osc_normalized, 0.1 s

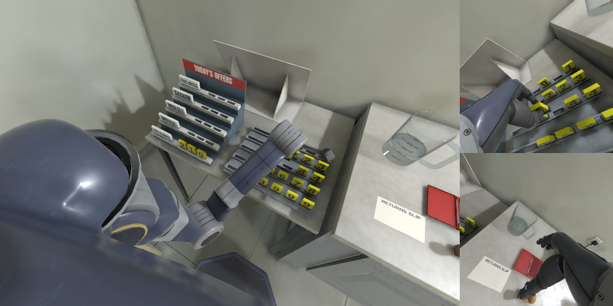R 517 -340 1119, 0 0 -100, 100 0 0, 96, tips 15 -12 123, 21 106 124, 4 106 125, -13 107 122, -28 104 102. L 522 69 917, 4 0 -100, -100 -8 -4, 0, tips 15 -38 124, 16 -57 125, 7 -44 65, -10 -41 58, -21 -40 53. Base. Head 32 56. Camera 94 36 1470, 48 30 -83, 53 -85 0

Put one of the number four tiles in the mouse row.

[0.000, 0.000, 0.000, 0.000, 0.000, 0.000, -1.00, 0.000, 0.000, 0.000, 0.000, 0.000, 0.000, 0.000, 0.000, 0.000, 0.000, 0.000, 0.000, 0.000, 0.000, 0.000, -0.032, 0.132, 0.013, 0.000, 0.000, 0.000, 1.00, 0.000, 0.000, 0.000, 0.000, 0.000, 0.000, 0.000, -0.001, -0.009, 0.000, 0.000, 0.000, -0.002, -0.004, -0.007, 0.000, 0.000, 0.000, 0.000, 0.000]
